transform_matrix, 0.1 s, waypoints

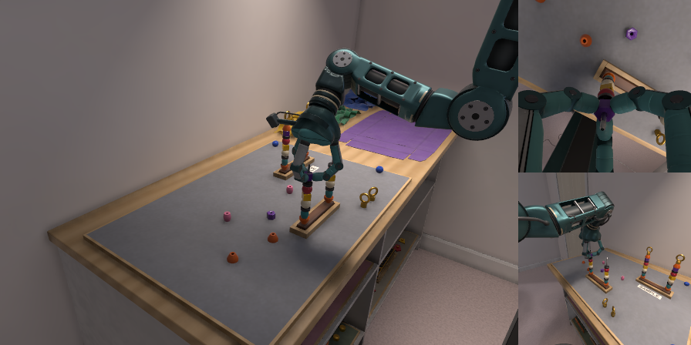R 382 98 144, 4 10 -99, -1 -99 -10, 15, tips 0 -16 136, 14 8 136, -14 8 136. Base. Camera 52 737 510, 52 -73 -44, -81 -59 2
matrix: 0.999 -0.007 0.043 0.382 -0.012 -0.994 0.104 0.098 0.042 -0.105 -0.994 0.144; gripper: 0.015; thumb: 0.000 -0.016 0.136; index: 0.014 0.008 0.136; middle: -0.014 0.008 0.136
base: 0.000 0.000 0.000

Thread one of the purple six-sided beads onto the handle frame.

matrix: 0.999 -0.007 0.045 0.382 -0.012 -0.994 0.104 0.098 0.044 -0.105 -0.993 0.140; gripper: 0.000; thumb: 0.000 -0.015 0.134; index: 0.011 0.007 0.134; middle: -0.010 0.006 0.134
base: 0.001 0.000 0.001
